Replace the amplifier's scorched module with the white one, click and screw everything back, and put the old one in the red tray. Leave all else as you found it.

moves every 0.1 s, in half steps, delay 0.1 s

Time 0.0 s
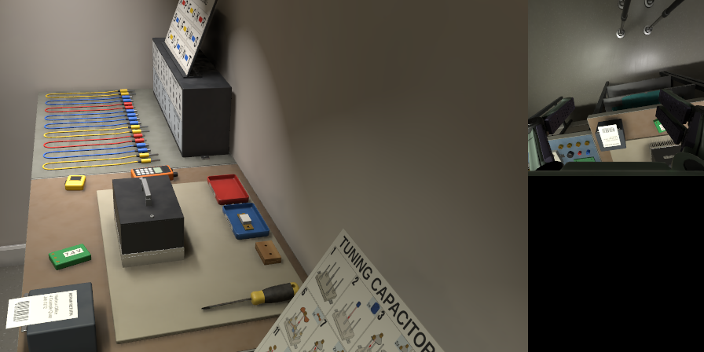C527 R350625441500600500488500599120e353589528

hold
B503499501
B511497504
B523493509
B535490513
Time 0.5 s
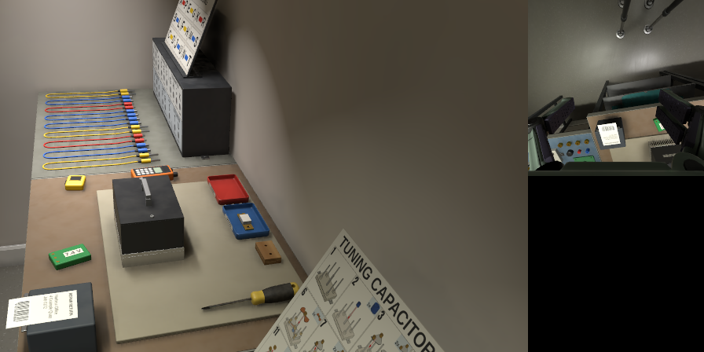C527 R355625442500600500486500599120e357589529

B544487516
B551485518
B557484521
B562483523
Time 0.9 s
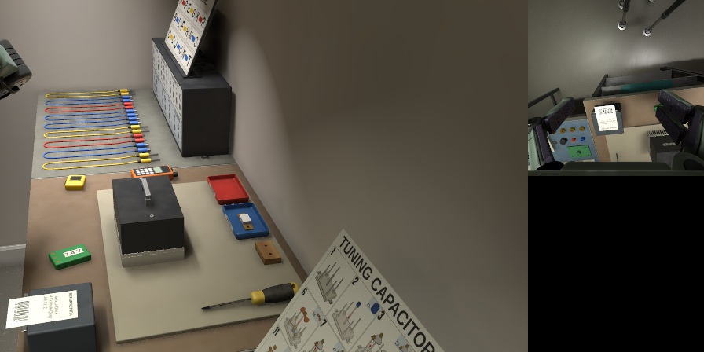C527 R379625446500600500481500598120e377589533

B562482523
B561482522
B558484521
B554485520
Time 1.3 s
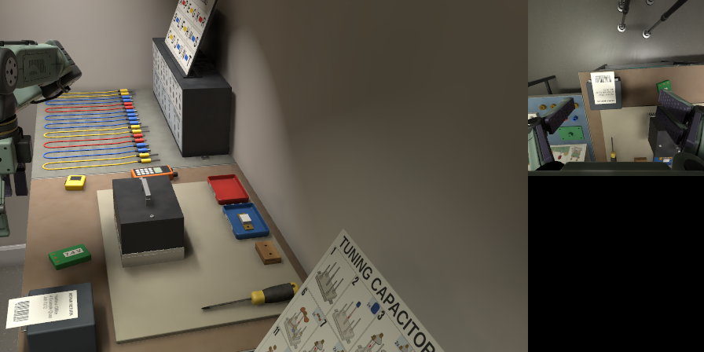C527 R406625451500600500475500597120e395589537

B546487518
B537489514
B527492510
B516495506
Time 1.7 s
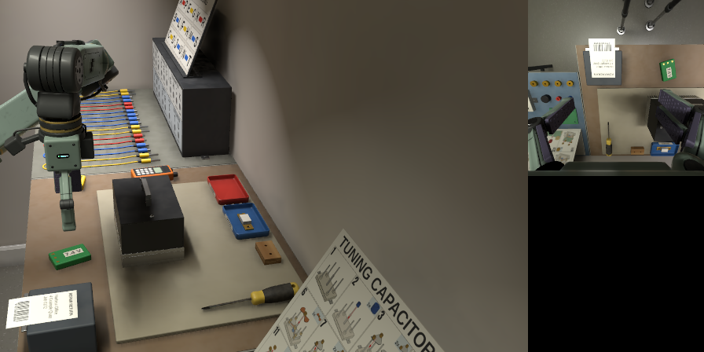C527 R426625458500600500470500595120e413589543

hold
hold
hold
hold
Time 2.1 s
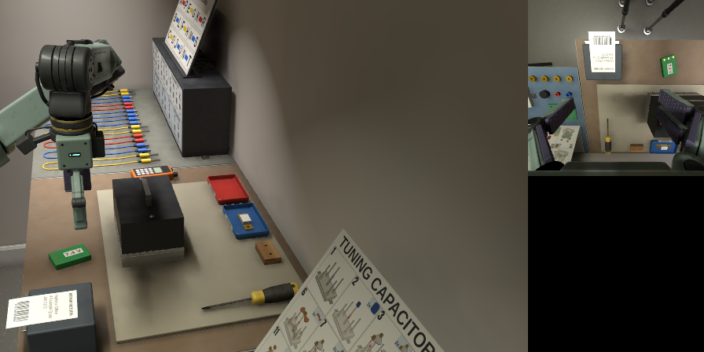C527 R429625458500600500470500595120e416589544

hold
hold
R544506508500500500460
R588512518500500500460
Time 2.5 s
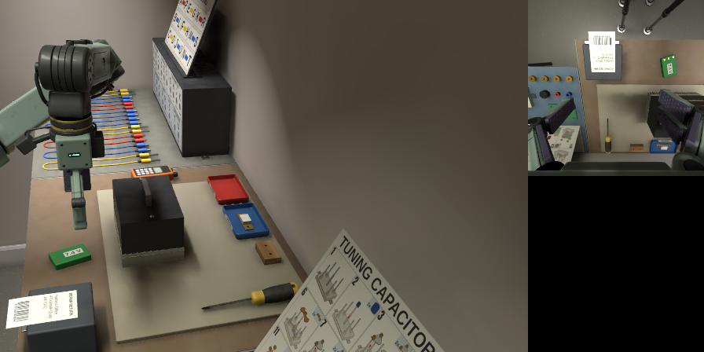C527 R433625459500600500470500595119e417590544

R604514521500500500460
R604514521500500500460
R602512520501500498460e518516488
R606514522501500498460e518510484
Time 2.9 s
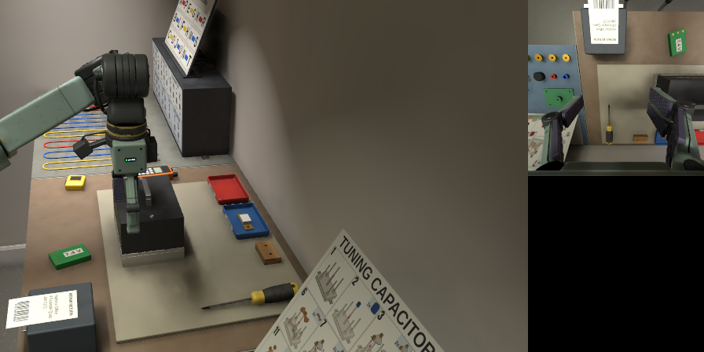C527 R455628464499600500470500595090e421595543

R605514519501500498460
R602514520
R604512521
R605514519e525510467
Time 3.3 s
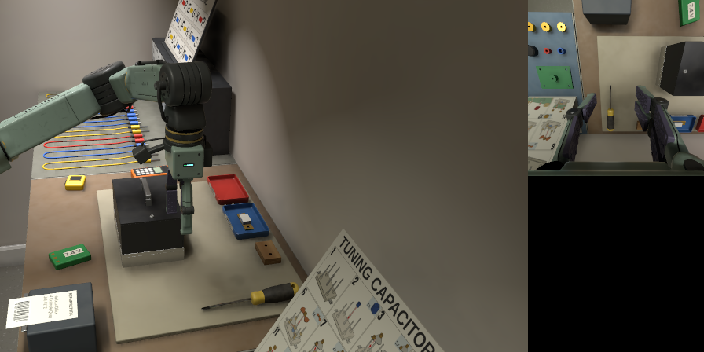C527 R475631468499600500470500595058e425598539

R605514519e526506461
R606514522e528508455
R604520521e530512452
R599528519499502497500e531516448
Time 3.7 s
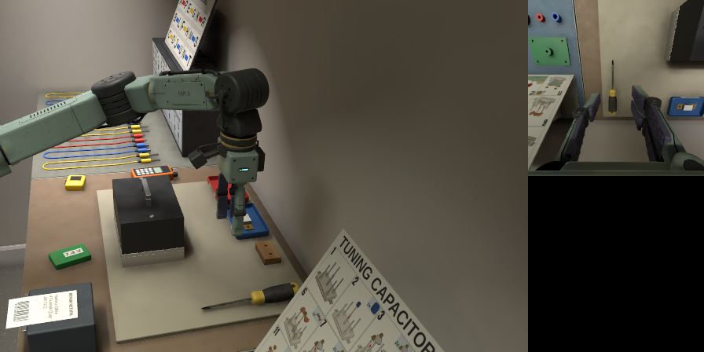C527 R500635473499600500469500595050e433601527

R591546516e530524450
R579566514e527532457
R559584510e519540476
R538596508
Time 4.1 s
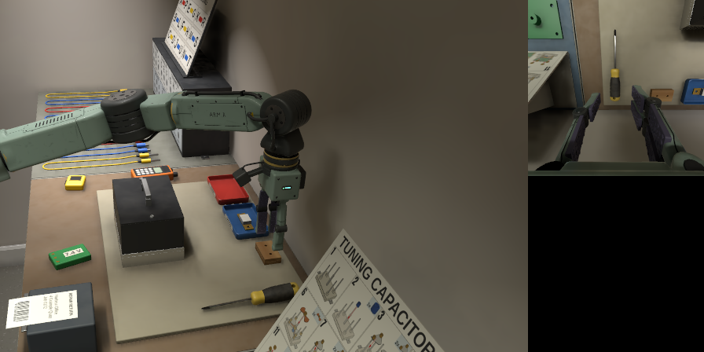C527 R517648477499600499470500595050e439607518

R520602504
R508602501
R501560498
R498520499501500498500
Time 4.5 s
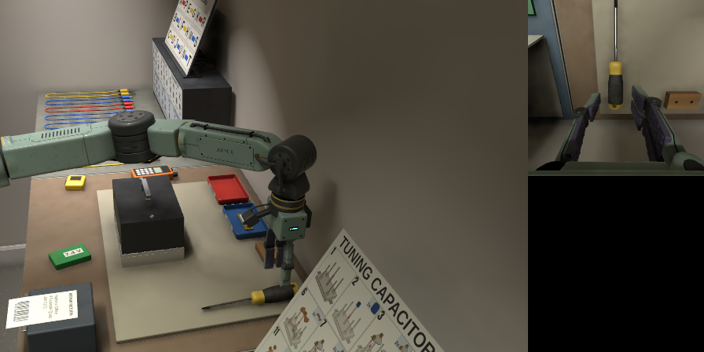C527 R519668477499600500470500595050e441618520

hold
hold
R503526499e499506502
R501550498e504518502
